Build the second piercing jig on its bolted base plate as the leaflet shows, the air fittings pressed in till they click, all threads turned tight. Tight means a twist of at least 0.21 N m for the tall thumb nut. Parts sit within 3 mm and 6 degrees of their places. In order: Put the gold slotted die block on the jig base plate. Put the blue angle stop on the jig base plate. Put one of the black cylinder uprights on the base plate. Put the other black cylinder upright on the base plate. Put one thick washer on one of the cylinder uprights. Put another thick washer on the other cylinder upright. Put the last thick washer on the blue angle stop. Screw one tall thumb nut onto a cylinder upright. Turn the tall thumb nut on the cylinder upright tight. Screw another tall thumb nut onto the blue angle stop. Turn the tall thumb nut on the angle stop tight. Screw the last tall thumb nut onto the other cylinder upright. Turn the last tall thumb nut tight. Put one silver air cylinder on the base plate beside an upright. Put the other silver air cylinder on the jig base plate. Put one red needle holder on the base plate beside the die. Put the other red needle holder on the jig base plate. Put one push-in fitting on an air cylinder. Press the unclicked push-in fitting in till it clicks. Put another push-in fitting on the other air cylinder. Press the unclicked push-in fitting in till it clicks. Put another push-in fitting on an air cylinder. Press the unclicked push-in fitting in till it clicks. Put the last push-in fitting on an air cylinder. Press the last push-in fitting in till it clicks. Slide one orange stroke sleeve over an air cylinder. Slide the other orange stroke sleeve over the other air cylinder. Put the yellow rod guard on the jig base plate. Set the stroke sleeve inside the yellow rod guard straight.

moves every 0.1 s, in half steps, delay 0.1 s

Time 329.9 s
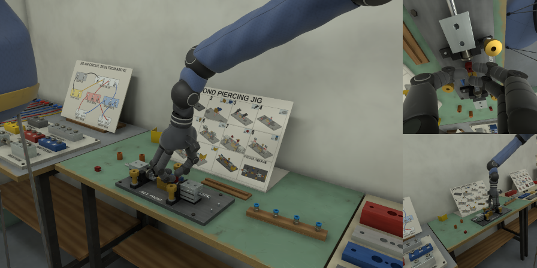C520 R480610477487598514418497443004t500484659i515513661m485508658e569474410

R496502497
R496502497
R498502498
R498502500
R498504500
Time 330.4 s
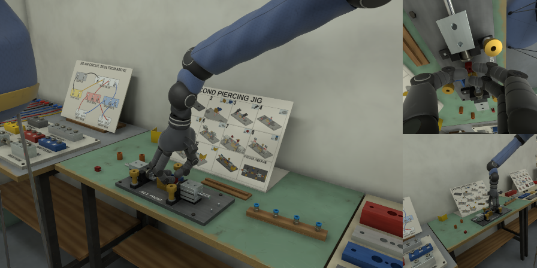C520 R479611477489598514417498444004t500484659i515513661m485508658e569475411

R498508498
R498496498
hold
hold
hold
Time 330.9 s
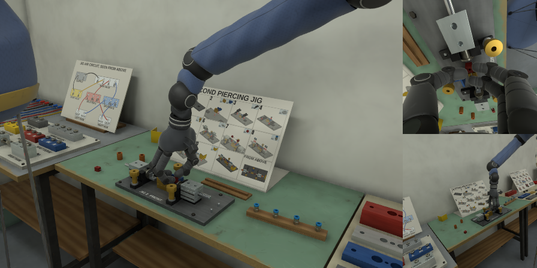C520 R480612477489598514417498444004t500484659i515513661m485508658e569475411

hold
hold
R496494499
R496492499
R498492498
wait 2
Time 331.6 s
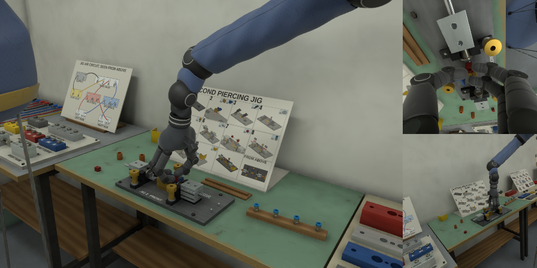C520 R479611477489598514417498444004t500484659i515513661m485508658e569475410

hold
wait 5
R496498499502502502500
R496500497508502510500
R498500498510502510500
R501500496
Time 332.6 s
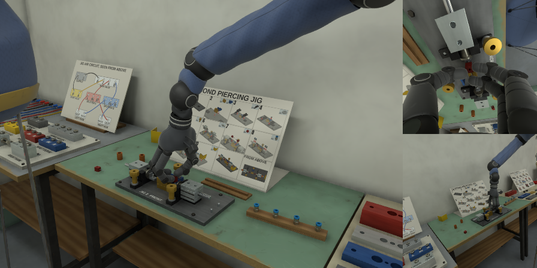C520 R479611477486598516417497445004t500484659i515513661m485508658e570475406

hold
R496502499
R496502499
R498502498
R498504498
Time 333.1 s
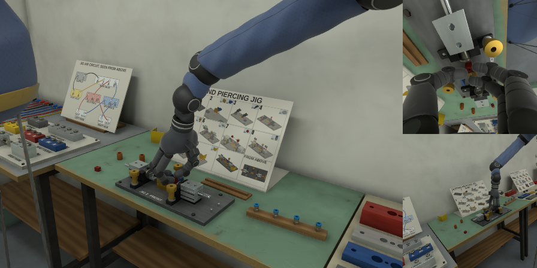C520 R479612477484597519416497445004t500484659i515513661m485508658e570476404

R498508498
R498496498
hold
hold
hold
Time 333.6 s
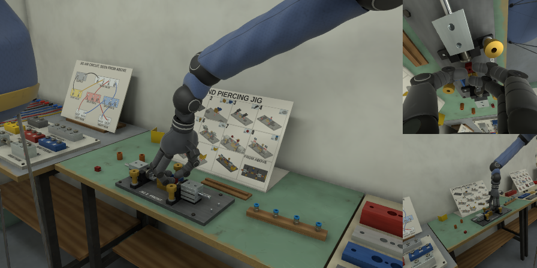C520 R479612477484597519416497445004t500484659i515513661m485508658e571476403

hold
hold
R498494500
R498490500
hold
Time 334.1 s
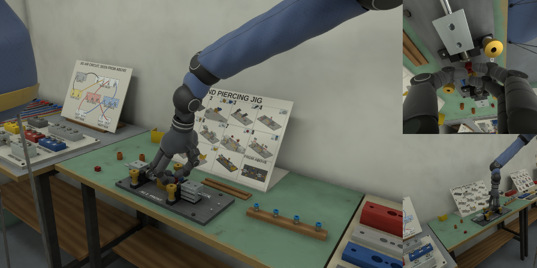C520 R479611477484597519416497445004t500484659i515513661m485508658e571476403

R496496497
hold
hold
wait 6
R496500499500502500500
hold
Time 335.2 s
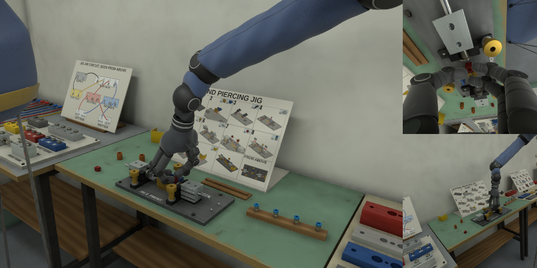C520 R479611477484597519416497445004t500484659i515513661m485508658e571476403

R498500500
R498502500502500500500
R498502498
R498502498
hold
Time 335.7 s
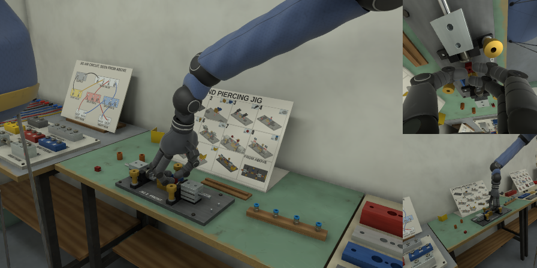C520 R479612477483597520416497446004t500484659i515513661m485508658e571476403

R496502499
R496506497
R498508498
R498506500
R498504500
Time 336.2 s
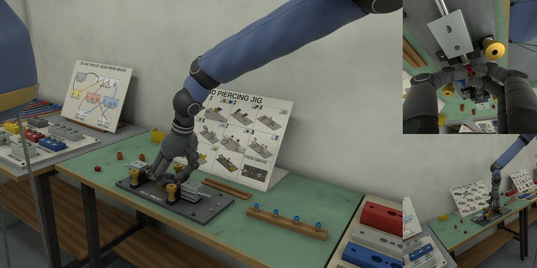C520 R479614477483597520416497446004t500484659i515513661m485508658e570478403

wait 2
Ri500495497
Rt500501499i500498499
Rt500499500i500501500m500501500
Rt500497500i500502500m500503500
Rt500496500i500504500m500504500
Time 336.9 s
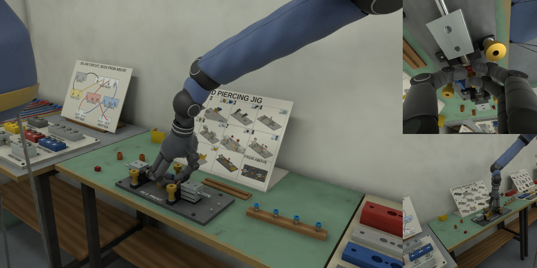C520 R479615477484597520416497446004t500483659i515513660m485508658e570478403

Rt500495500i500505500m500505500
Rt500495500i500506500m500510501
Rt500497499m500509501
Rt500499499m500507501
hold
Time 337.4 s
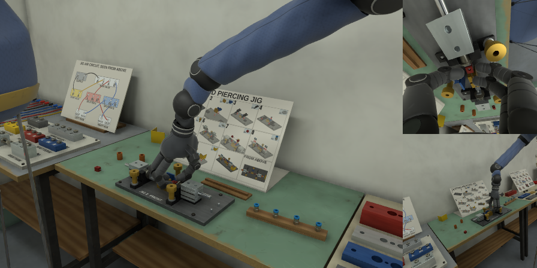C520 R479615477483597520416497446019t500477659i515520661m485518659e570478403

hold
hold
R496494499
R496474499
R496454499500498500500t500501500
R487444506498482500500
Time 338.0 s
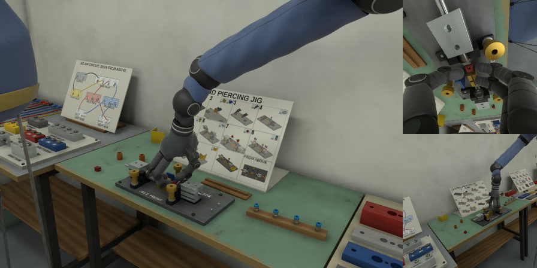C520 R479613477483597520416497446021t500477658i515521661m485521660e571477402

R475446514498464498500e499472528
R466466520498450498500e491480549
R461484523498442498500e482490564
R459494525498440498500
R459496525500440498500
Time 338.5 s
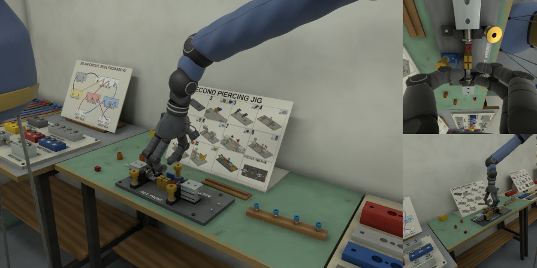C520 R472602481479597512441497420020t500478658i515521661m485521660e569471412

R457498523500440498500
R459496523501440496500e469494578
R459496525501440496500e465492581
R459496523500440498500e463490577
R457498523500440498500e462492574
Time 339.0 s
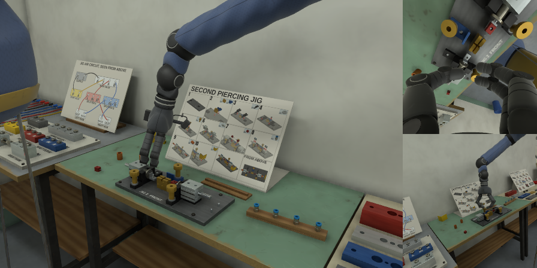C520 R461602487478598500495499400020t500478658i515521661m485521660e561470434

R459498523502440498500e455494575
R457496523502440498500e453490575
R457496523502440498500e450492574
R457496523502442498500e448488572
R457498523500442498500
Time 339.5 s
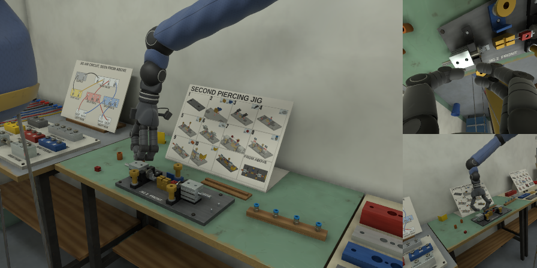C520 R450602494483598489552500415020t500478658i515521661m485521660e548468455

R457498523500440498500
R457498523502440500500
R457496523502440500500
R459496523502440500500e436482561
R457496521502440500500e434478559
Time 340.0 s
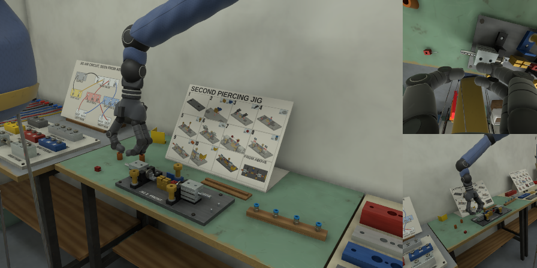C520 R439602500491598483591501457020t500478658i515521661m485521660e531464475

R457498521502440500500
R457498523502442500500
R457496523502442500500
R457496521502440502500
R457498521502440502500
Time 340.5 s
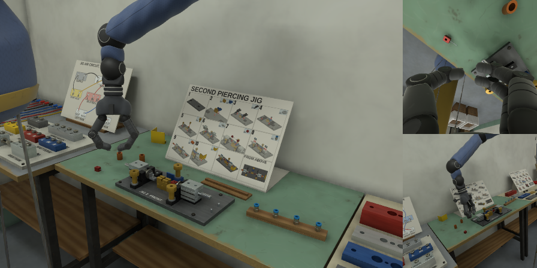C520 R427602508502598482598502520020t500478658i515521661m485521660e508458492

R457500521502440502500
R457504521502442502500e432482536
R462516519502446502500e435492533
R466526516502452500500e442508526
R476538510502468500500
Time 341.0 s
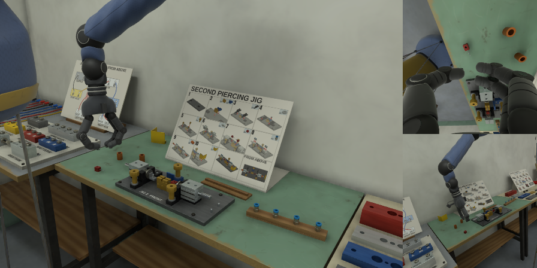C520 R416605514509599486572503569020t500478658i515521661m485521660e490456501

R485542505502482500500
R494526501
R498506500500498500500
hold
hold
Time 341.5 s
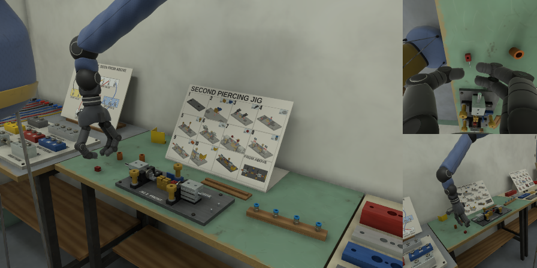C520 R414612515510599487563503578020t500478658i515521661m485521660e486460503

hold
hold
hold
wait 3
R491520496i500499499
R485542495502502502500t500502499i500497498m500498499
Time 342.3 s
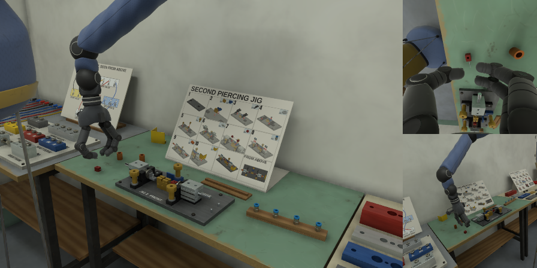C520 R414612515510599488563503578020t500478658i515521661m485521660e486460503

R489546496t500502500i500498499m500498500
R496538499t500503499i500498499m500498499
R496522497t500506497i500495498m500496498
Rt500501500i500499500m500499500
Rt500498502i500502502m500501502
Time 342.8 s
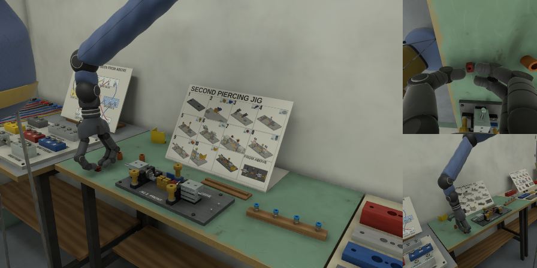C520 R412623514509599488563504577014t500482657i515517659m485518659e484468503

Ri500503502m500502502
Rt500498501
hold
R500498500
hold
hold
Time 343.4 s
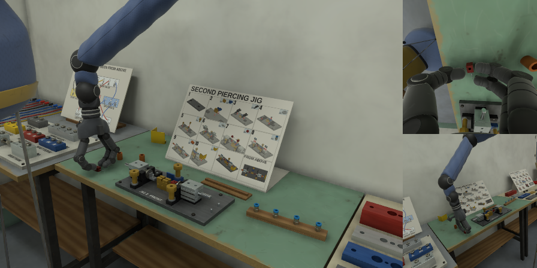C520 R412623514509599488563504577017t500480659i515519660m485519660e484468503

hold
Rt500506500i500495500m500495500
hold
Ri500495500m500495500
Rt500504500i500495500m500495500
Rt500498500i500499500m500495500
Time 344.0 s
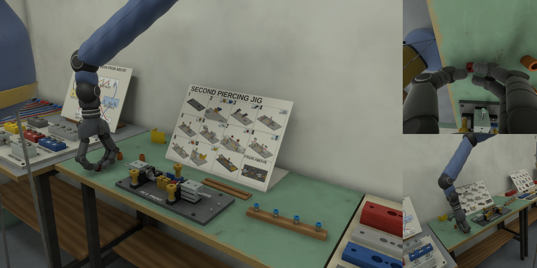C520 R412623514509599488563504577007t500485659i515515660m485514660e484468503

Rm500495500
Rt500500499i500499499m500498500
Rt500503499i500498499m500500499
Rt500505498i500496498m500499498
Rt500501500i500499500m500499500
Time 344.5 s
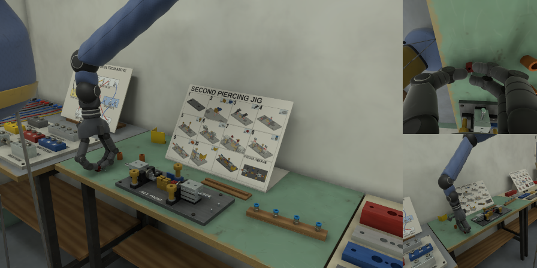C520 R412623514509599488563504577004t500485659i515514660m485509659e484468503

Rt500502499i500497499m500498500
Rt500503498i500496498m500497500
hold
Rt500504498
Ri500495498
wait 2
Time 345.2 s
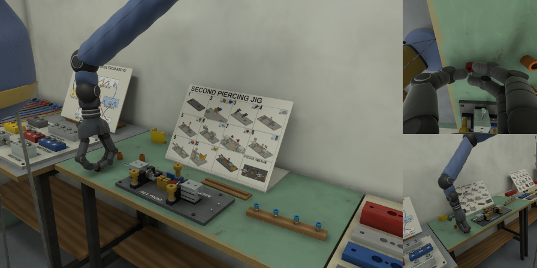C520 R412623514509599488563504577003t500485659i515514660m485506659e484468503

R498478500
R500454498
R505432495
R514422488
R541422475498504500500
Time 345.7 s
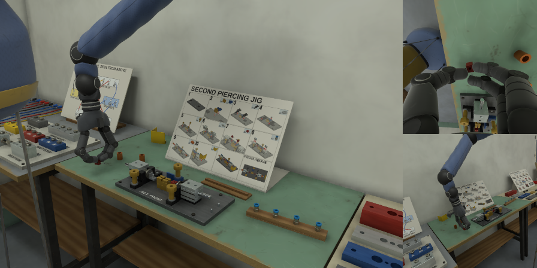C520 R413614514509599488563503577002t500485659i515514661m485506659e487462502

R568434462498508500500
R588460451500510500500
R598486445500510500500e595478447
R600496443500510500500
R600498445500510500500
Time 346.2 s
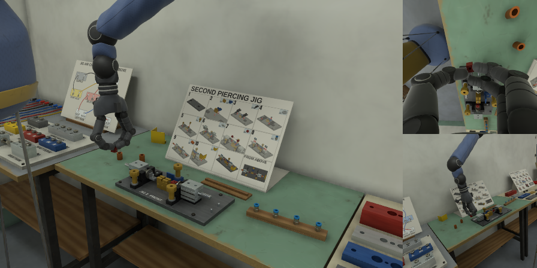C520 R433600504508599489569503573002t500485659i515514661m485506659e509449492

R600498445498510500500
R595500447498508500500
R580514454500508500500
R562530465500506500500e572550430
R534540480
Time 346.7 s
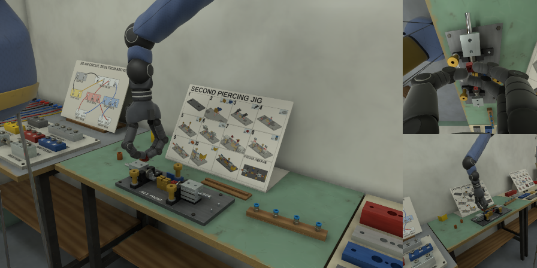C520 R461603489506599488575504566002t500485659i515514661m485506659e538453468

R514542492
R498524500
hold
hold
hold
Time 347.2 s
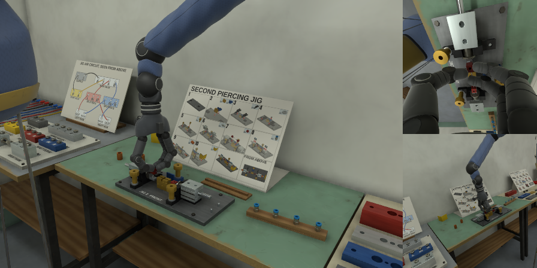C520 R464610487506599488575504566002t500485659i515514661m485506659e539458467

R500498498
hold
hold
hold
hold
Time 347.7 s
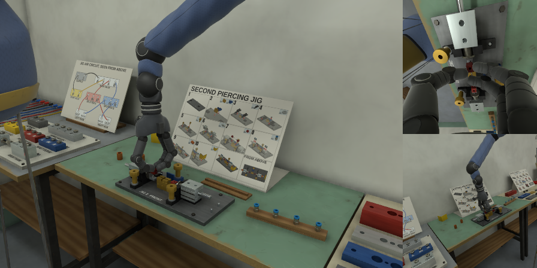C520 R465610487506599488575504566002t500485659i515514661m485506659e539458467

hold
R496498499502504500500
R494500499504508501500
R494502499504508501500
R496502497
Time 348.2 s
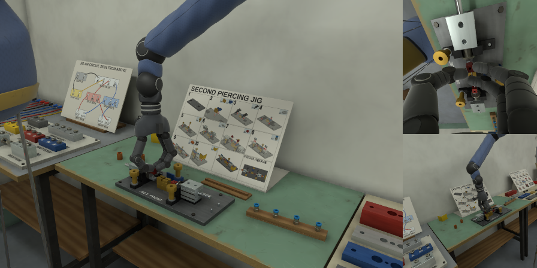C520 R464610487505599489578503563002t500485659i515514661m485506659e540459466

R496502497
R496502499
R496502499
Ri500494497m500499500
R498502500
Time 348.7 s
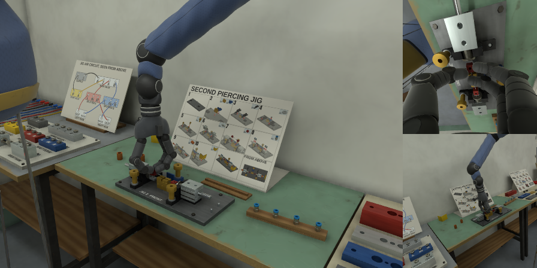C520 R464612487505599490578503562002t500485659i515514661m485506659e540460466

R498506500
R498508498
R498506500
R498504500
hold
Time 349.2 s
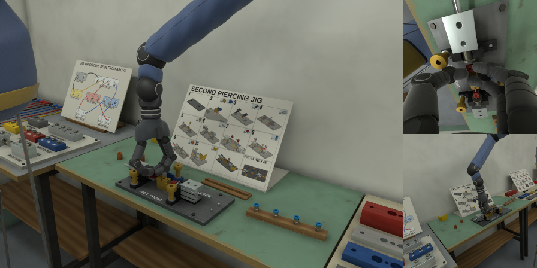C520 R464614487505599490578503562002t500485659i515514661m485505659e539461466

hold
Rt500503499i500495498
Rt500501500i500498499
Rt500499500i500501500m500501500
Rt500498500i500502500m500503500
